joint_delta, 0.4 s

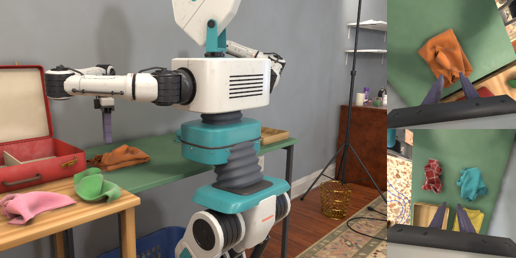R joints 110 65 -86 94 -80 112 -60, 437 -389 242, 0 0 -100, 100 1 0, 33. L joints 93 50 -87 106 -87 94 -54, 446 226 109, 0 0 -100, -93 36 0, 49. Torso joints 311. Base. Camera -755 853 421, 73 -66 -20, -67 -74 0

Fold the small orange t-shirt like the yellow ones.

L486503496501487488655497 B500500500
